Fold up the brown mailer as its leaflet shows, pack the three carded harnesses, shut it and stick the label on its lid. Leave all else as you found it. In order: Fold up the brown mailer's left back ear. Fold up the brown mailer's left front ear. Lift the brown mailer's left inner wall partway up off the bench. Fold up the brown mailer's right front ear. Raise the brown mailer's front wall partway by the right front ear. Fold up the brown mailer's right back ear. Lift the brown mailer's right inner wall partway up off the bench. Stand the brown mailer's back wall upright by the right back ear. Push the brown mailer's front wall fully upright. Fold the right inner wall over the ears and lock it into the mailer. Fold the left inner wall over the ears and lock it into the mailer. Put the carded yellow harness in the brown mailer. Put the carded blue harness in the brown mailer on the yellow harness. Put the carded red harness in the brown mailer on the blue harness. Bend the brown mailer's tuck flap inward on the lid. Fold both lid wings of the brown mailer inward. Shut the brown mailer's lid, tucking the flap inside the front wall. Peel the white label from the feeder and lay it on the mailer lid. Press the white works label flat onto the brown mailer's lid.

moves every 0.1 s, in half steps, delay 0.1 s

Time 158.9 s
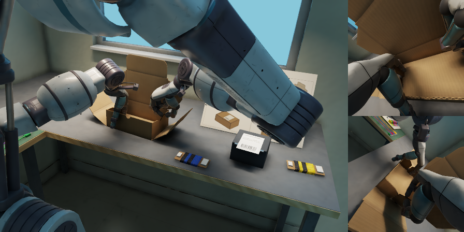C526 R497629504509598519409500541004t524539633i527573635m509555580e568569387 L447641510491599492498492400111t515521648i530380654m505398653e369608412

R516424483495510514500t500490501i498512500m500500507
R518420468494510522500t500489502i499509501m500500507
R520420459493508529500t500491502i499506501m500500507
R520424459493508529500t500495500
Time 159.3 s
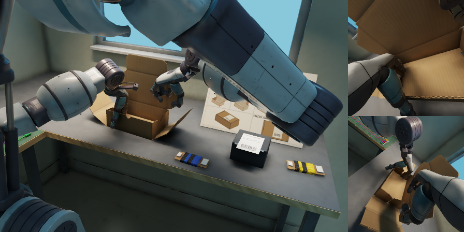C526 R500613499500599517413492548025t524526635i525588635m509555589e574564382 L447641510491599492498492400112t515520649i530379654m505398653e369608412

R512452476495504520500t500500498m500500503
R504484493
Rt500502499
Rt500501499
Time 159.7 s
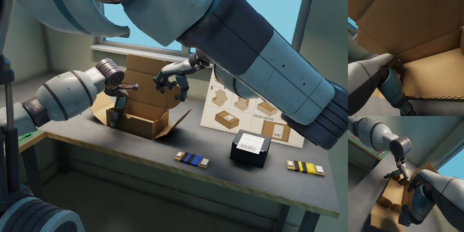C526 R502604494489598515415483550028t524524634i525591635m509555593e579560374 L447641510491599492498492400112t515520649i530379654m505398653e369608412

hold
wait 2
Rt501498504i499504506
Rt500488515i497516516
Rt500474519i497529517
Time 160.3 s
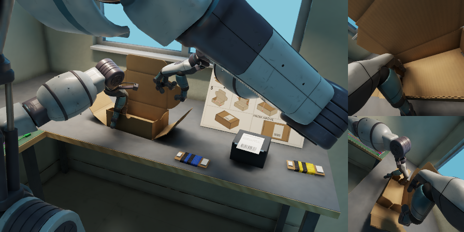C526 R502604494489598515415483550030t524524636i524594640m509555593e579560374 L447641510491599492498492400112t515520649i530379654m505398653e369608412

Rt499468514i499528510
Rt498474504i500520501
Rt498486499
hold
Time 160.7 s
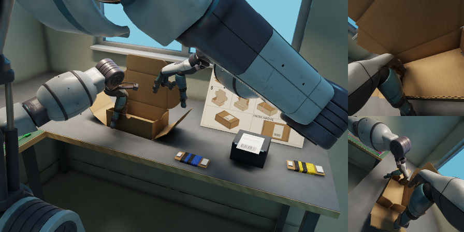C526 R502604494489598515415483550081t523490653i521627653m509555593e579560374 L447641510491599492498492400112t515520649i530379654m505398653e369608412

hold
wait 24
R509506502501502502500t500503501i500490502
R516510498501502504500t499506501i500487502
R521514494502502506500t499509501i500485501
